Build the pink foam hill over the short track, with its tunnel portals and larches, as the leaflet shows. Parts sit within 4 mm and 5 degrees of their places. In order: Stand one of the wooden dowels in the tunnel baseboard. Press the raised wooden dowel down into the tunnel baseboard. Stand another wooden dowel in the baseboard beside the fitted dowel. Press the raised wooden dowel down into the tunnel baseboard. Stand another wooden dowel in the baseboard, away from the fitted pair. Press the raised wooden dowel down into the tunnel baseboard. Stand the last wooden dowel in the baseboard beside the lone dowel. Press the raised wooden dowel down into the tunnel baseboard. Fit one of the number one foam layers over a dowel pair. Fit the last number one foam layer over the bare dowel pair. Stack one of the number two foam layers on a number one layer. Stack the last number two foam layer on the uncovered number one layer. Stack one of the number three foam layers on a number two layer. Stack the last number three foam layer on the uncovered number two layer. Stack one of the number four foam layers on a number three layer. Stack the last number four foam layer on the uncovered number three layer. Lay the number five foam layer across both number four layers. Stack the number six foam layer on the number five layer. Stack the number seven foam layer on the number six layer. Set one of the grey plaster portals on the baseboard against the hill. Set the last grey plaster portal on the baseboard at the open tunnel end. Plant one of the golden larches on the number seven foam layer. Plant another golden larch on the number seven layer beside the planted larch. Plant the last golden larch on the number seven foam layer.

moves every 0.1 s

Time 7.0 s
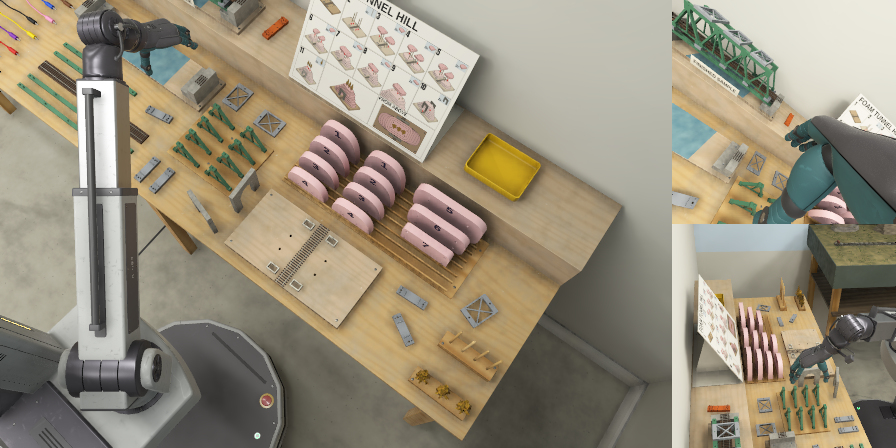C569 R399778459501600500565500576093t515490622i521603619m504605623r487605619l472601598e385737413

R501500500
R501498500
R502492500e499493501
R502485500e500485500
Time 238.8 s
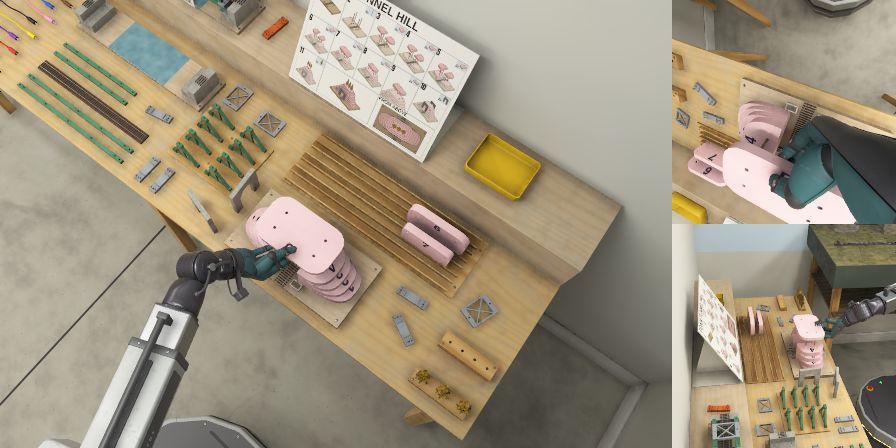C569 R472812350587510549494599490009t515531622i521556621m505554623r488561618l473565608e422776308

R499502500
hold
R500501499
R501501498
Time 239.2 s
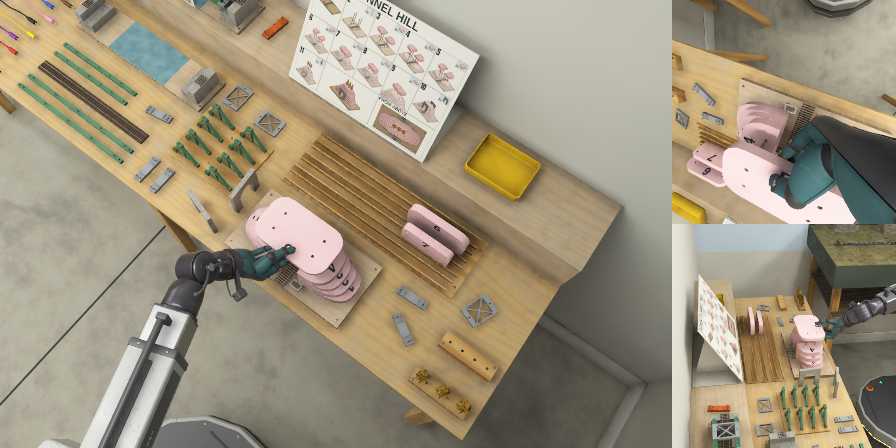C569 R471813349587510549494599490009t515530622i521556621m505554623r488561618l473565608e422776307

R502502498
R502502499
R502502500
R502503501
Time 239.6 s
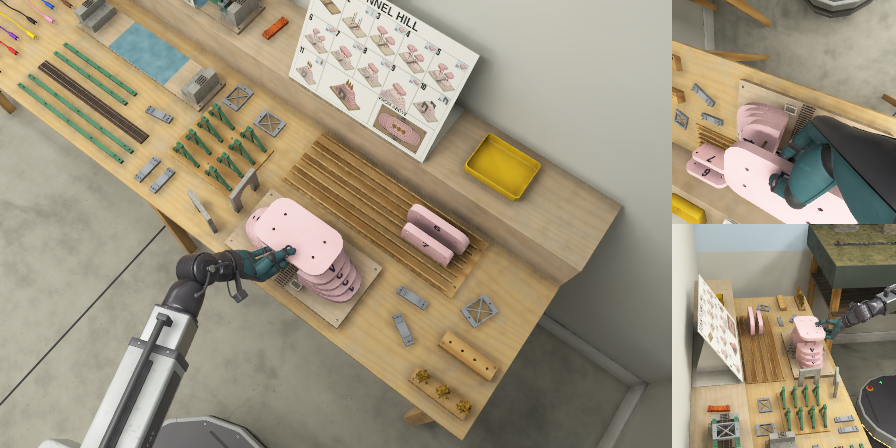C569 R471814349586510549494599490009t516530622i521556621m505553622r488561618l473565608e422777307

R501506501
R501508500
R501509500
R501509500
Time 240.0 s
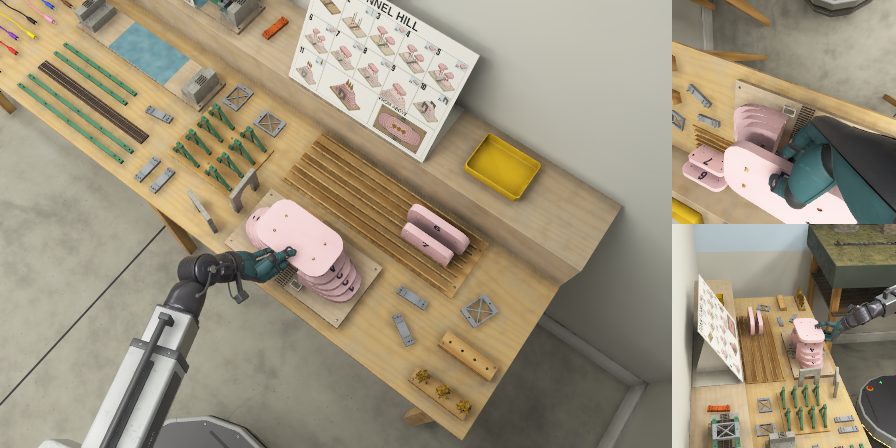C569 R471817349587510549494599490009t516531622i521556621m505554622r488561618l473565608e422780307

R501506500
hold
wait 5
R502500499
hold
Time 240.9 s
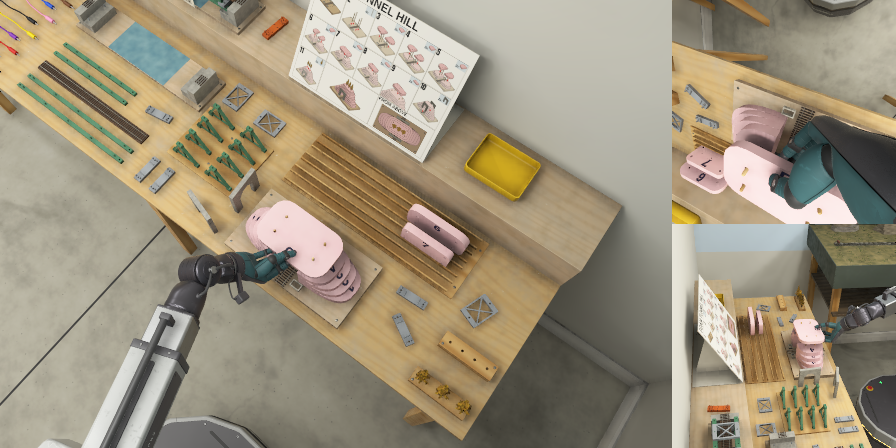C569 R471818349586510549494599490009t516531622i521556621m505554622r488561618l473565608e422781307

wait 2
Rt499510497i500497499m500495498
Rt500501500i501500500m500501500
Rt500499500i500501500r500501500l500501500
R502500500
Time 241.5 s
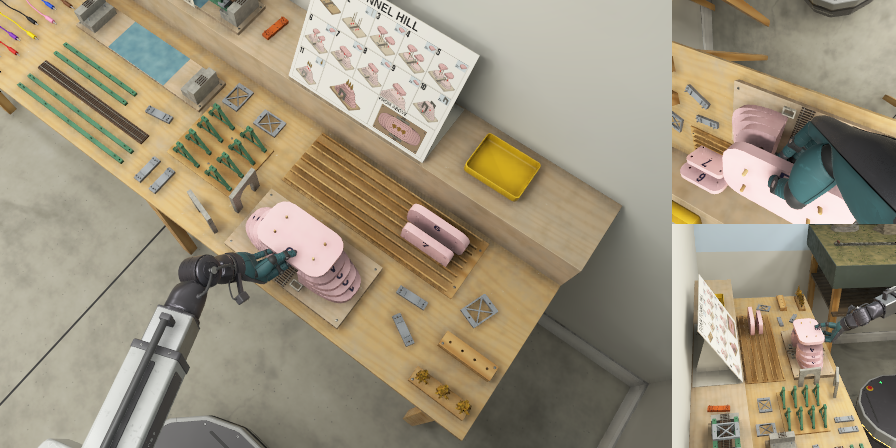C569 R471818349586510549494599490013t516528623i521557622m505556623r488561618l473565608e422781307

R502499500499501502500t500500499i499501500m500500499r500502500l500502500
R502498500497501505500t500500499i500501500m500501499r500502500l500502500
R503498501495500510500t500497499i500505501m500505499r500505500l500505500
R504498502493500515500t500494499i500513501m500513499r500509501l500507500
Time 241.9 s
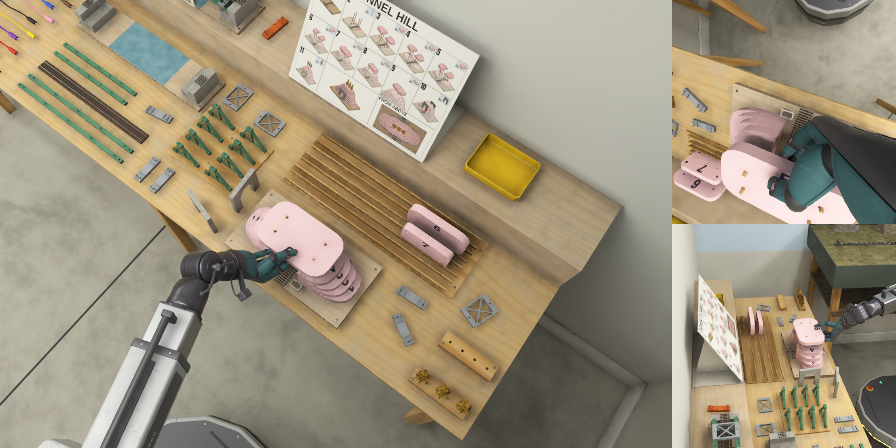C569 R472818349586519548487598485017t516526622i521559622m505558622r488564618l473568608e424777309

R505497502491500517500t500491500i500514501m500516500r500512501l500508500
R504497502491499516500t500495500i500510500m500511500l500507499
R503499501492499515500t500499501i500504500m500504501r500504500
R500500500493500514500t500502500
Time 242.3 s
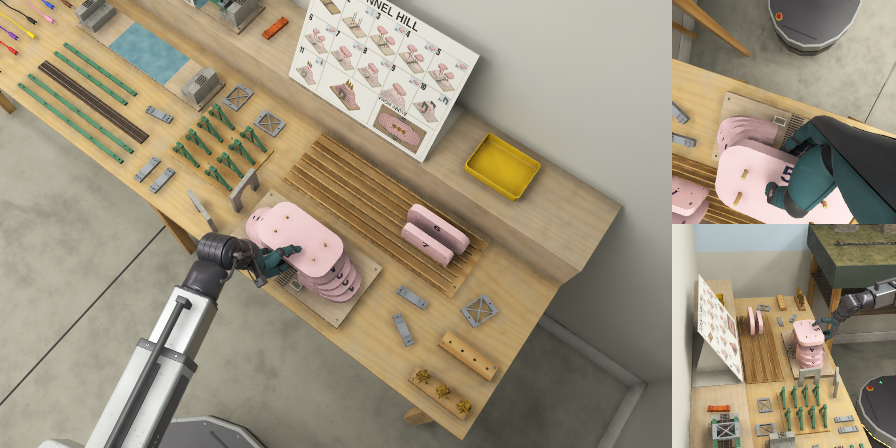C569 R472818350578544544465590473038t515520622i521572623m504572622r488575619l473577607e434769315

R495500497495500510500t500503500r500498500
R490500494498500505500
R485500491499500502500r500498500
R483500490l500499500
